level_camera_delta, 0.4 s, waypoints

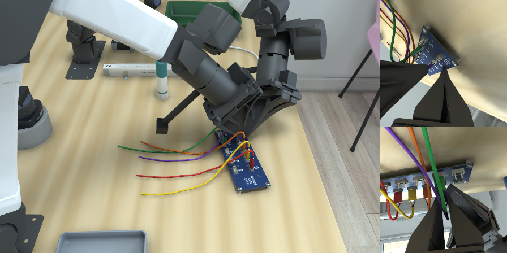R 92 474 543, 67 73 14, -22 2 97, 11. L 114 492 564, -14 67 -73, 73 57 38, 0. Camera 514, 0 65 76, 100 -1 0

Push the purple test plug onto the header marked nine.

R500503500501500501496 L500500500500500500500
